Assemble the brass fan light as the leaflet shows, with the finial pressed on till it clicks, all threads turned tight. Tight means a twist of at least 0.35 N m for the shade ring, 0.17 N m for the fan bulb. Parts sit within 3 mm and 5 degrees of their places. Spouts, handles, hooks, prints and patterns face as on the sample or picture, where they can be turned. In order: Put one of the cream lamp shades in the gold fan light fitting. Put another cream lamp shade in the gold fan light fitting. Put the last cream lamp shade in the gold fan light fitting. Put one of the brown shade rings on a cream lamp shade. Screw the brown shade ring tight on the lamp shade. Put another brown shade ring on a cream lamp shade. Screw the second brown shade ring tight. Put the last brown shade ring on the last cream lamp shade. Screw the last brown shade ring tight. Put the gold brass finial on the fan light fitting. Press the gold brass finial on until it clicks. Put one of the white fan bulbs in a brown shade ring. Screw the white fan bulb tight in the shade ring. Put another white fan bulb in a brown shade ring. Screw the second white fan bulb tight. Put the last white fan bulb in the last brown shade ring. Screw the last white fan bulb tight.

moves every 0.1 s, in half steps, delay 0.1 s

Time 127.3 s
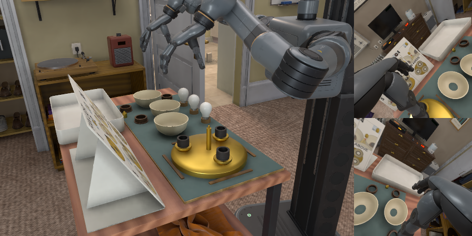C524 R479562567501600501401501486096t517487622i529606624m506607625r482607621e560538637 L505560480500600500599500513096t517513622i529394623m506393625r482393621e566546406

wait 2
Rr501490501
Rr504458495
Rr505437468
Rr503450449
Rr501479455
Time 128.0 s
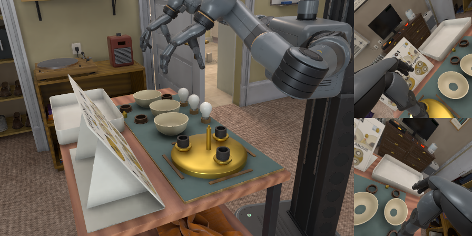C524 R479562567501600501401501486096t517487622i529606624m506607625r487549602e560538637 L505560480500600500599500513096t517513622i529394623m506393625r482393621e566546406

hold
Rr500500492
hold
R492502500500500498500t500506502i499494501m500494500r500500499 L507500487
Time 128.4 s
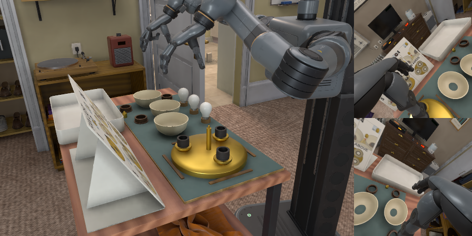C524 R479562567501600501401501486096t517487622i529606624m506607625r487540567e560538637 L505560480500600500599500513096t517513622i529394623m506393625r482393621e566546406

R477508504501502496500t500511502i499489501m500488500 L514500468500498500500
R460522504501504494500t500512501i499489500m500488500 L525500446500496500500
R446540506502504490500t500512500i499488500m500488500 L535500425500494500500
R435554508500504488500t500510500i499488500m500488500 L542500412500492500500
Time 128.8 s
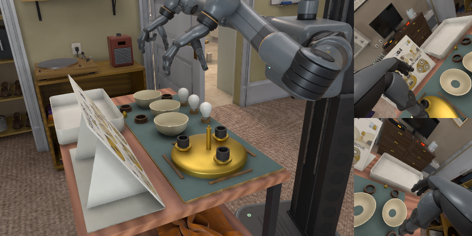C524 R473565568504600501401504488078t517499624i528593624m506595625r487540567e554542633 L508560472500600500599500515096t517513622i529394623m506393625r482393621e577545399

R431564509501506486500t500511500i499487500m500488500 L543500404500492500500
R439564508501508486500t500513500i499488500m500488500 L542498412500492498500e626464472
R454558507501506486500t500511500i499488500m500488500 L537498428500494498500e591496485
R462552507502506488500t500510500i499488500m500488500 L530500439498494500500e553538490
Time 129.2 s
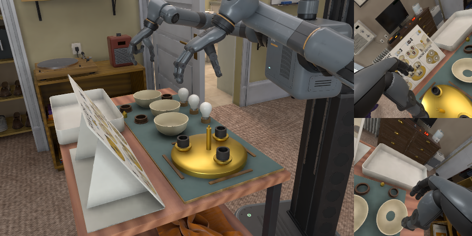C524 R460578569516599501402516492048t517513624i526577625m506579625r487540567e544549626 L517560453500600501598500521096t517513622i529394623m506393625r482393621e602541393

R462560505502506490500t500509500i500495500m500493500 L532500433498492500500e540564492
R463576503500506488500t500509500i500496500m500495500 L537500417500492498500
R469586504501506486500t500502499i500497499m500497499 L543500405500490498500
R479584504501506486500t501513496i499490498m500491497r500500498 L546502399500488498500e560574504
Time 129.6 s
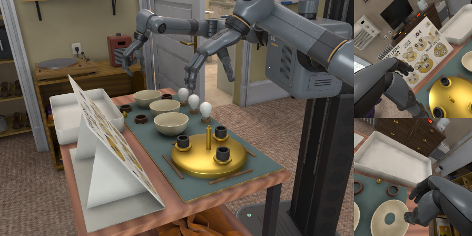C524 R452592571525597501403525496028t517524624i526569625m506569625r487540567e538554620 L524559438500600501597500526096t517513622i529394623m506393625r482393621e611558392

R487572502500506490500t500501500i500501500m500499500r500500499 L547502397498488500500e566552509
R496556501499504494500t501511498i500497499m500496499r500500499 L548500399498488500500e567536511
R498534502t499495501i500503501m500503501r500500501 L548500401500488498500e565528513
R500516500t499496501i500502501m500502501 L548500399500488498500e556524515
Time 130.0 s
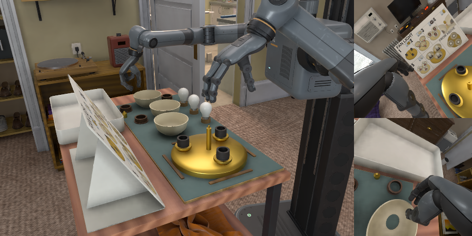C524 R450606571533595500405533500016t518532622i525565623m506565623r487540566e536559617 L534559416499600501594500534096t517513622i529394623m506393625r482393621e625567394

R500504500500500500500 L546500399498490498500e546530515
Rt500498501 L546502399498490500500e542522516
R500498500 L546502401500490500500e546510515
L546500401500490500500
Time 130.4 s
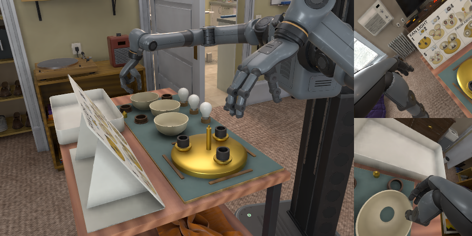C524 R450607571533595500405533500024t517526624i525567625m506567624r487540566e536559617 L544560395500600500591500540096t517513622i529394623m506393625r482393621e635571397

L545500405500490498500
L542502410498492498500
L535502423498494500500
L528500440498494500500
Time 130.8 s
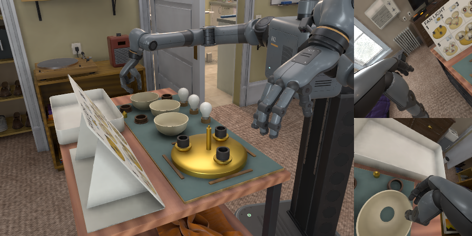C524 R450607571533595500405533500024t517526624i525567625m506567624r487540566e536559617 L553560375500600501589500546096t517513622i529394623m506393625r482393621e638574399

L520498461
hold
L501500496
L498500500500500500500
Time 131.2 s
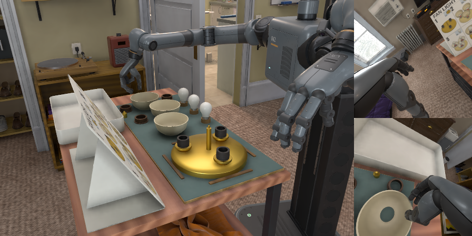C524 R450607571532595500405532500024t517526624i525567625m506567624r487540566e536559617 L557559368500600500588500548096t517513622i529394623m506393625r482393621e639574399

hold
R498500500500506500500 L500500502
R496498499500520500500
R494498497500530500500
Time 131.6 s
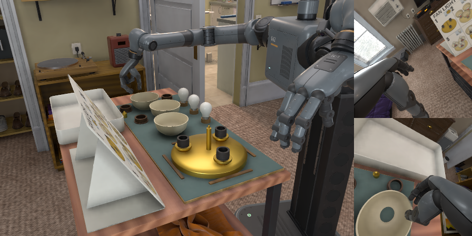C524 R450607571533595499405533503024t517526624i525567625m506567624r487540566e536560616 L557559368500600500588500548096t517513622i529394623m506393625r482393621e639574399

R494498497500534500500
R494500499500534500500
R494502499500534500500
R496502497500528500500
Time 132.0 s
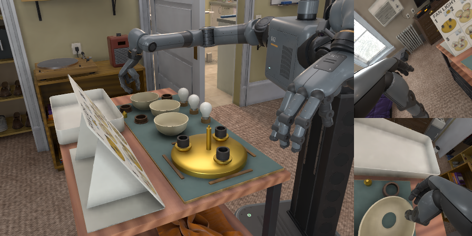C524 R448607570531595490409533526024t517526624i525567625m506567624r487540566e535560614 L557560368500600500588500548096t517513622i529394623m506393625r482393621e639574399

R498500498
hold
hold
R498514500500500500500e496498497
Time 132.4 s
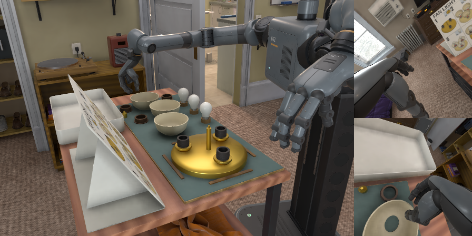C524 R448607570530595488412532535024t517526624i525567625m506567624r487540566e534561613 L557560368500600500588500548096t517513622i529394623m506393625r482393621e639574399

R496528501
R496534501
R500532500
R505524497
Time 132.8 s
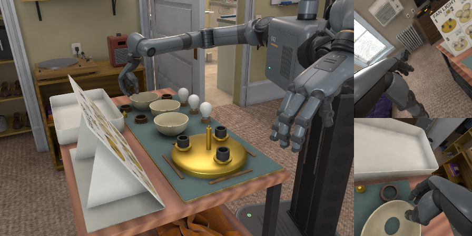C524 R447613570530595488412533535024t517526624i525567625m506567624r487540566e534562613 L557560368500600500588500548096t517513622i529394623m506393625r482393621e639574399

R507518497
R506510499
hold
hold
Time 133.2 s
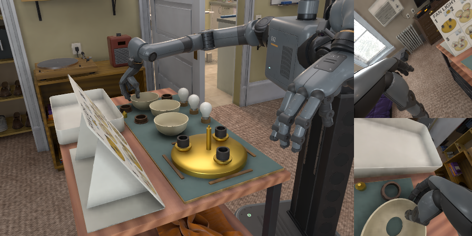C524 R448616570530595488412532535024t517526624i525567625m506567624r487540566e535563613 L557560368500600500588500548096t517513622i529394623m506393625r482393621e639574399

hold
Rt500504500i500497500m500497500
Rt500506500i500495500m500495500
Ri500495500m500495500
Rt500505500i499495500m500495500
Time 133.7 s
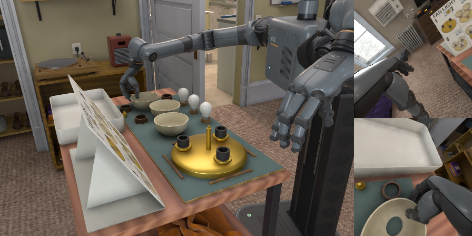C524 R448616570530595488412532535015t517531624i525563625m506563625r487540566e535563613 L557560368500600500588500548096t517513622i529394623m506393625r482393621e639574399

Rt500505500i499495500m500495500
Rt500505500i499494500m500495500
Rt500505500i499494500m500495500
Rt500505500i499494500m500495500
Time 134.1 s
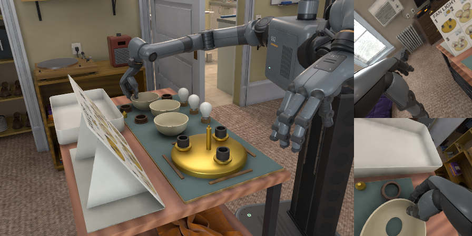C524 R448616570530595488412532535003t517537624i524556625m506557625r487540566e535563613 L557560368500600500588500548096t517513622i529394623m506393625r482393621e639574399

R500496500t500505500i500495500m500495500
R500478498500496500500t501506498i500496498m500498499
R502456492500490500500t502515494i499492496m500495496r500500498
R509436475500482500500t503524489i499488494m500491494r500500497
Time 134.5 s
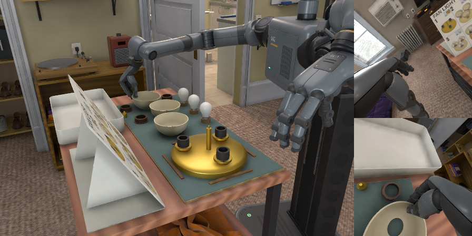C524 R448611569530595489411532532000t517538624i524554625m506554624r487540566e534562613 L556559368500600500588500548096t517513622i529394623m506393625r482393621e639574399

R519426455500474500500t503525488i499487494m500490494r500500497
R530432430500466500500t504525489i499486494m500489495r500500497
R537450414500464500500r500500497e485480483
R539472404500462498500r500500497
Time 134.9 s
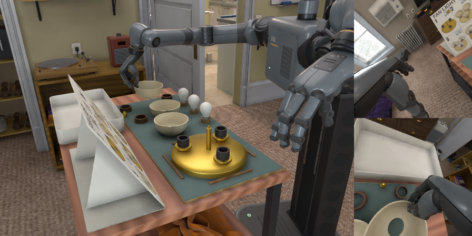C524 R454598556532595496406532511000t516540623i524554625m506553624r487540562e533557612 L557559368500600500588500548096t517513622i529394623m506393625r482393621e639574399

R540486402500462498500r500500497
R541494404500462500500
R540496408500462500500r500501497
R540496410500462500500
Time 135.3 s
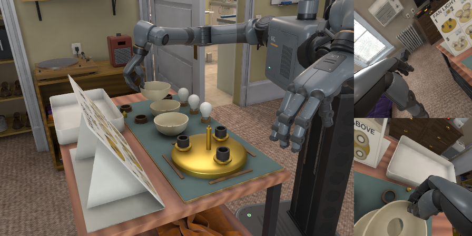C524 R462596535532595506407532484000t517540623i524554625m506553624r487541558e529558605 L557560368500600500588500548096t517513622i529394623m506393625r482393621e639574399

R538498412500460500500
R538498412500460500500r500501499e482496458
R537498414500462498500
R537496414498462500500
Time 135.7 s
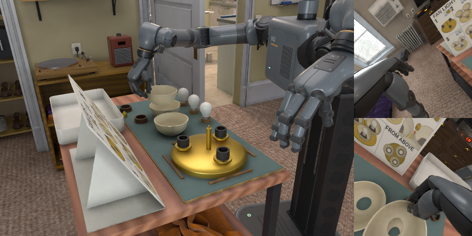C524 R470596517529594515415533458000t517540623i524554625m506553624r487542557e525558596 L557560368500600500588500548096t517513622i529394623m506393625r482393621e639574399

R537498416498462500500
R537496416500462500500
R537496414500462500500
R537498414500462500500
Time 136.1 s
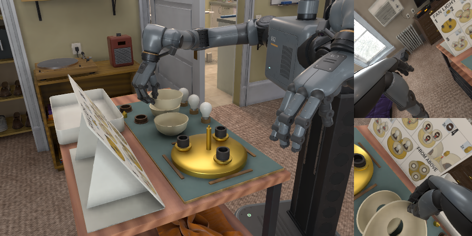C524 R478595499524594523431533436000t517540623i524554625m506553624r487542557e522558584 L557559368500600500588500548096t517513622i529394623m506393625r482393621e639574399

R540498412500462500500
R540496412498462500500
R540496410498462500500e500490429
R542498408500462500500e503482423
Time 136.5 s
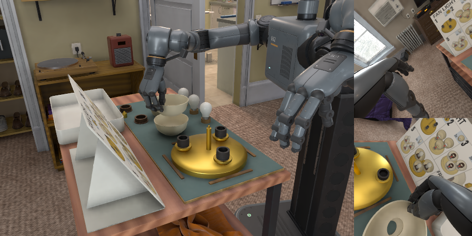C524 R486595480517594528452533419000t517540623i524554625m506553624r487542557e521556569 L557559368500600500588500548096t517513622i529394623m506393625r482393621e639574399

R543498405500462500500
R544498401498462500500
R546500399498464500500
R545502405500466502500
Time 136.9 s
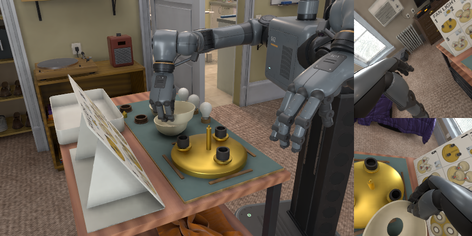C524 R495594459509594532477533409000t517540623i524554625m506553624r487542557e525553549 L557560368500600500588500548096t517513622i529394623m506393625r482393621e639574399

R539504414500470502500
R532510433500478500500
R521514455500486500500e528486452
R510510480e512486480
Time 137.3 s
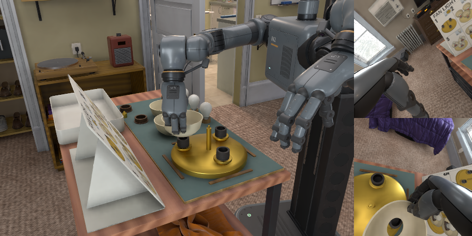C524 R502597444503594534493534406000t517540623i524554625m506553624r487542557e532551533 L557560368500600500588500548096t517513622i529394623m506393625r482393621e639574399

R501502494498498502500e502498498
Re499502506
R500498502
hold
